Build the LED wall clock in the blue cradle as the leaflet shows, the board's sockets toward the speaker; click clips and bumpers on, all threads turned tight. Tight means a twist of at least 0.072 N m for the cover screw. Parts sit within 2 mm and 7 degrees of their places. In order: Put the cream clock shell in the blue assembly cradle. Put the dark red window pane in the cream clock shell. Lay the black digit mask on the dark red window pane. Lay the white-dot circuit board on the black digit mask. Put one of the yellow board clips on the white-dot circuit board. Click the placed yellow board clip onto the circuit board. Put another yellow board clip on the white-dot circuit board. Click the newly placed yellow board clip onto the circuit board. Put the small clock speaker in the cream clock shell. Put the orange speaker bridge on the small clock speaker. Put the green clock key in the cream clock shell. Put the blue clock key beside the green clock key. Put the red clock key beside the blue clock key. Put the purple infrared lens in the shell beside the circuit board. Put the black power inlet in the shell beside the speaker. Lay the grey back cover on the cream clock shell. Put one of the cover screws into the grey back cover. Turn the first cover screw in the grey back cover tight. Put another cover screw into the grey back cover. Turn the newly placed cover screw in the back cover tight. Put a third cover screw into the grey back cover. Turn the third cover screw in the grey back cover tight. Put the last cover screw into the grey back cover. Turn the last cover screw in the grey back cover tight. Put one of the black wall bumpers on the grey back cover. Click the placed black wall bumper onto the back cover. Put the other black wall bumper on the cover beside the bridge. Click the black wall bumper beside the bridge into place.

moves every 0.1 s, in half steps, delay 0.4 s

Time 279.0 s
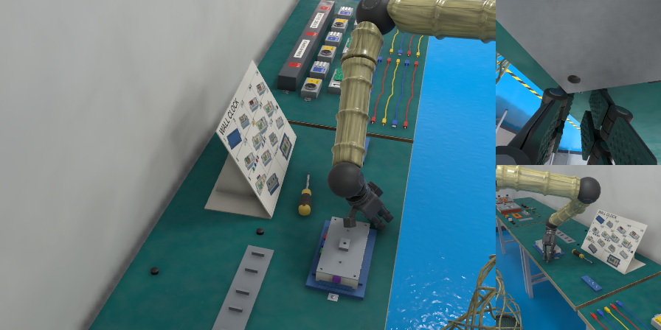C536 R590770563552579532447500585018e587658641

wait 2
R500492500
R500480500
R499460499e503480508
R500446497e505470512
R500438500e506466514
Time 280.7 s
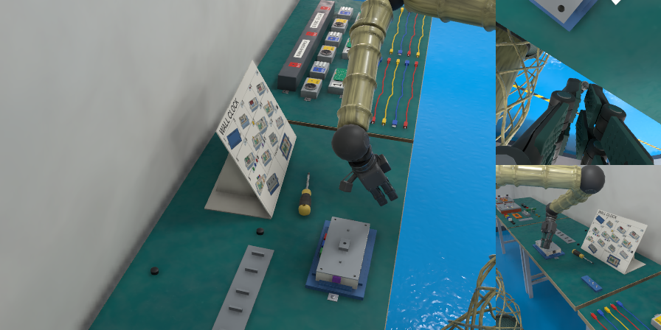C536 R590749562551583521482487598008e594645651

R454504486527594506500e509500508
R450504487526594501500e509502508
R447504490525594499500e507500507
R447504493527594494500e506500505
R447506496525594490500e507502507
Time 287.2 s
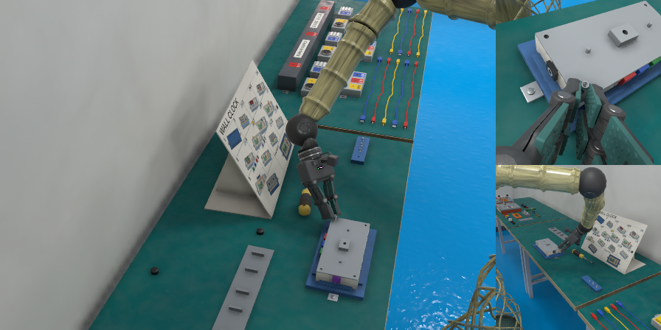C536 R556764562533572439412500453008e606646661

hold
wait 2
R500492497501500501500
R500486497506500502500
R500482500517500507500
R499480499531498517500e472422483
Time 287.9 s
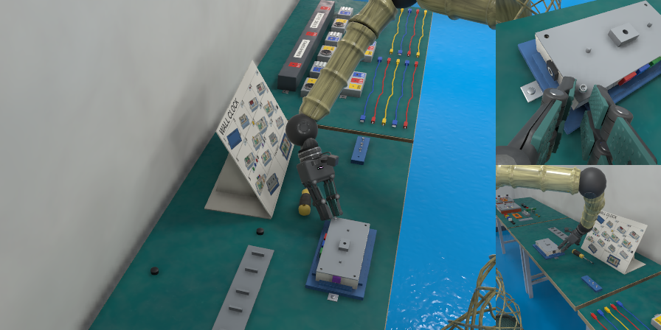C536 R556764563533572439412500453018e606646661

R498480493541492526500
R500484492544482534500
R497486489542458540500e415368397
R494486486541434542500e414380377
R495488482536414538500e420404373
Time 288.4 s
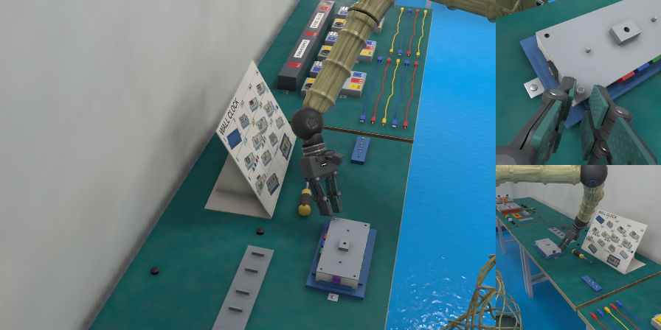C536 R556760562526584452412500452018e603636659

R495490479532400531500e431428377
R497496479522394520500e449452401
R497498479512392508500e466470427
R500500482507394501500e477480447
R503500484503394500500
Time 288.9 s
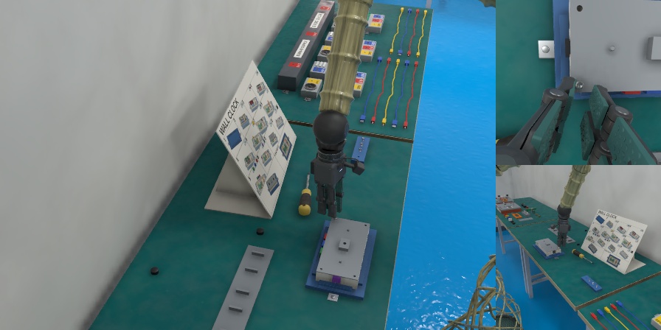C536 R555757559505600493453496412018e582605633

R508500485501394499500
R510498485501394499500e486480455
R512500487501392499500e488482460
R515500492501392499500e490480457
R515500495501394499500e490478454
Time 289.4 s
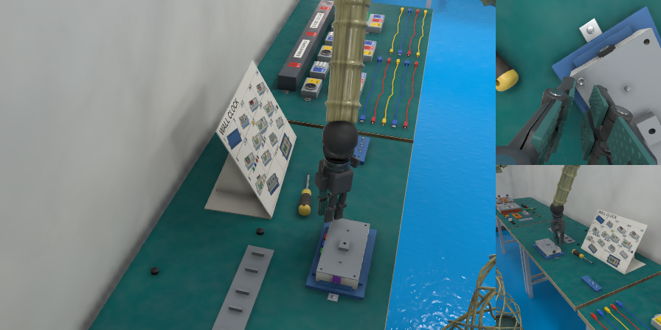C536 R555757555499600502550502414018e573596613

R517500496501394499500e490476448
R516500501501392499500e490474443
R516500503501392499500e492472437
R515498508501394499500e493470427
R513498509503394497500e492472415
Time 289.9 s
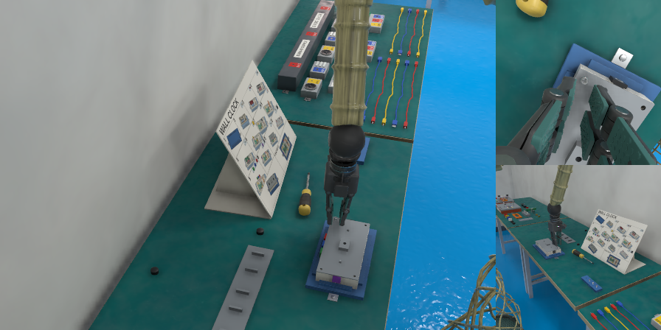C536 R559757552499600502600501497018e570590601

R509498511501394499500e492472407
R508500512501394499500e493480408
R505500515501392499500e497486422
R502500518501392499500
R498500517501394499500
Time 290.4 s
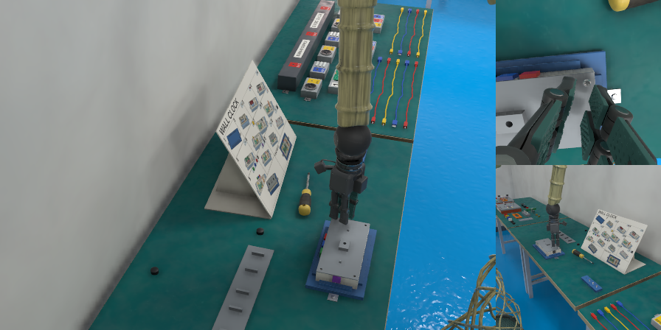C536 R562757554500600502563499577018e567582583

R494498516503396500500
R492498512501394499500
R489500512501394499500
R486500509501398499500
R486500506501402499500
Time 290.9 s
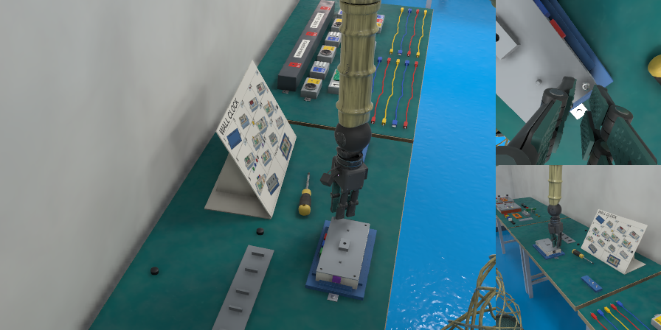C536 R563757558500600501458499591018e566579565

R487502502501404499500
R487504499501406499500
R487508499501422499500
R490512499500444500500
R494514498500468500500
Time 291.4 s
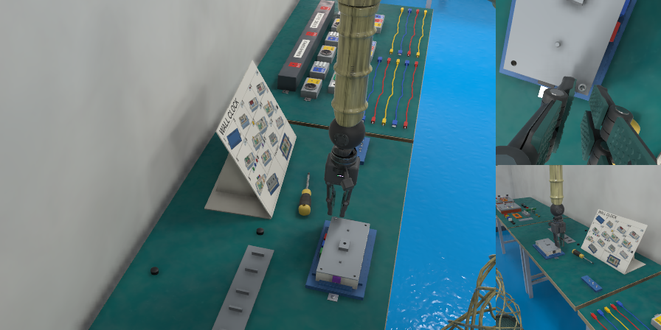C536 R560757561500600502401500516018e566579560

R499512499500488500500
R501506499
hold
hold
hold
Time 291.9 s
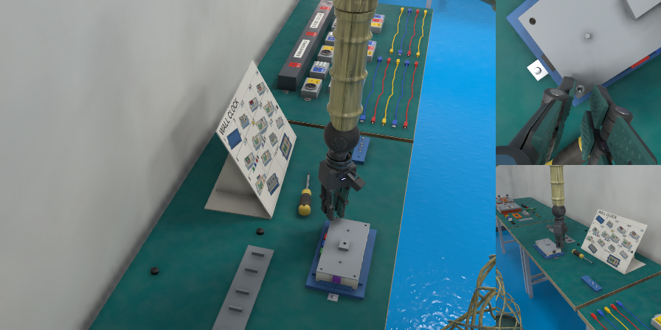C536 R557760561500600502407501462018e565581558

R504500501500536500500
R509498502500570500500
R510496501500582500500
R511496499500584500500
R513496498500588500500e502496515
R512496495500594500500
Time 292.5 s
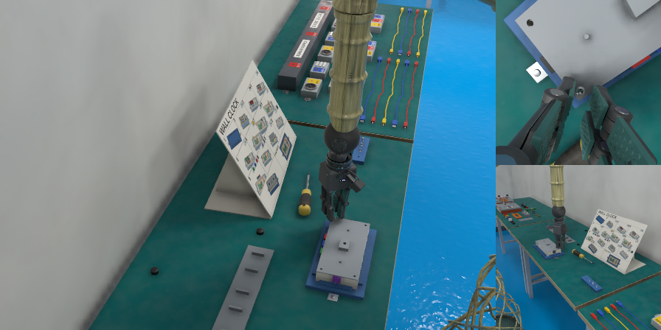C536 R557760561500600502404500472018e565582559

R512496495500602500500
R511496494500592500500
R507498493499562499500
R503498497499528499500
R500500500
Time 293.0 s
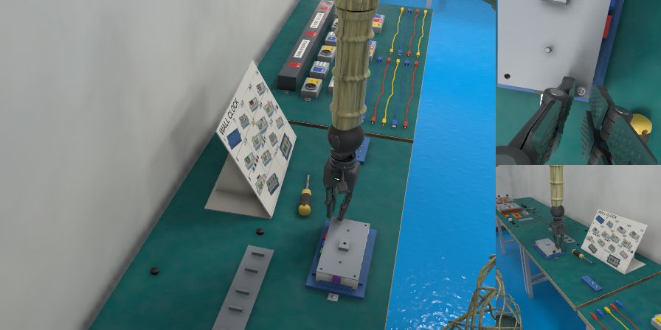C536 R560759561501600502413500550018e565581561

hold
hold
hold
Re501500523
hold
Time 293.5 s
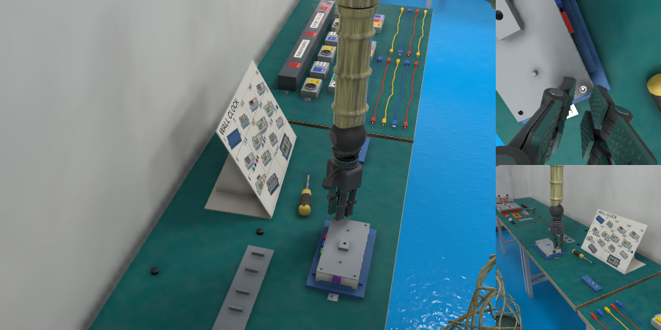C536 R562759560502600501447501585018e566581563

Re502502542
Re503506559
Re506508572
Re509512580
Re511518587
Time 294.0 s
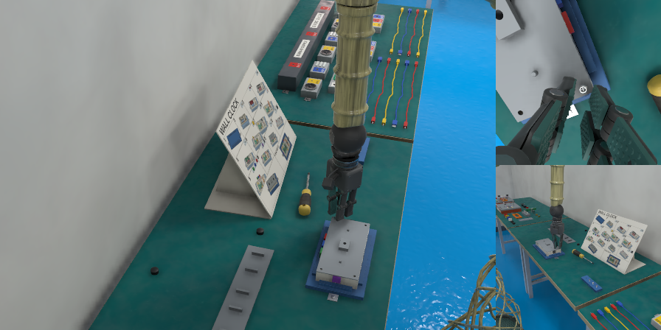C536 R562759560502600501446501584018e566581566

Re514522593
Re515528594
Re518532594
Re521536594
Re524542591
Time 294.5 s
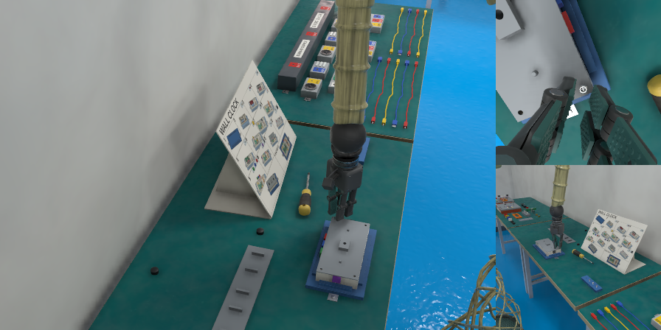C536 R562759560502600501446501584018e567584586

Re526544588
R499500501e527548583
Re529550579
R500500500501502501500e530554575
Re531558570
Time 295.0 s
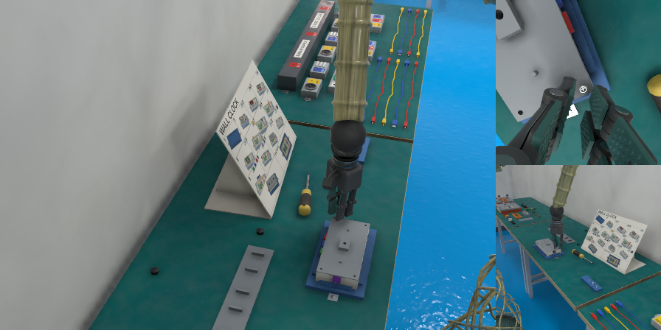C536 R562759559502600501446501584018e573593611

Re532558566
R500500500e533560562
R501500501e538564563
Re539568559
Re537564552
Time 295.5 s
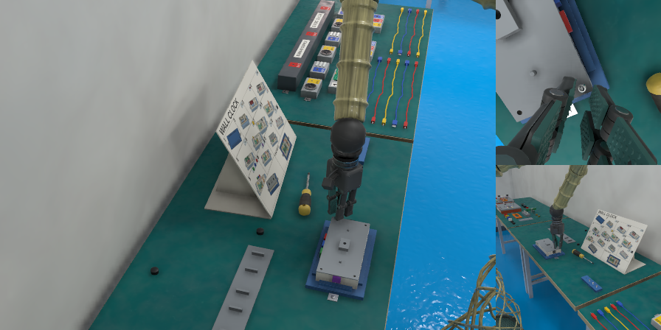C536 R562759559502600501447500585018e580607632

Re535562545
Re532558536
R500502500
hold
hold
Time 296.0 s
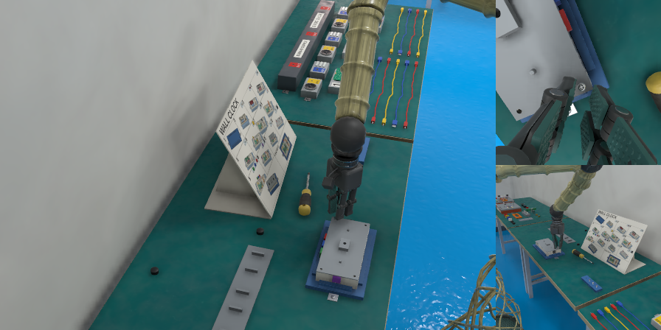C536 R562759560502600501447500585018e590624647

hold
R500502500500488500497
R500504503500472500500e497496497
R497508503500454500500
R496510504500440500500e488488487
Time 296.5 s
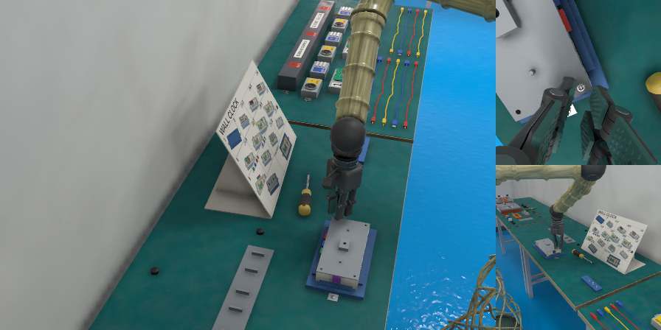C536 R562759560502600501447500585018e594632652

R496508504500448500500e491490489
R497506503500464500485e492494491
R499502501500482500500
hold
hold
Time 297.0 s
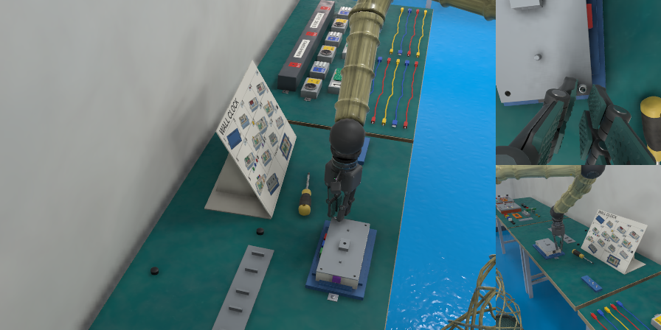C536 R561761561502600502419500559015e592630650

hold
R500502500
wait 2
R505502497501538499500e508518509
R509502492501578499500
R511502488500596500500e515538516
R510502485500602500500
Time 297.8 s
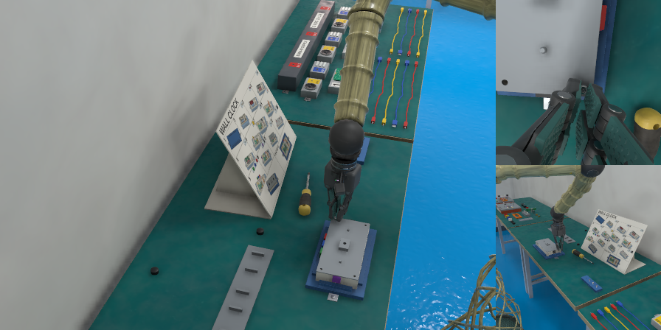C536 R561761561501600501413500549008e591628649

R506504484500604500500
R503504484499604499500e516542515
R502504483499604499500e519554514
R499504483500604500500e513546509
R495504485499604499500e512542505
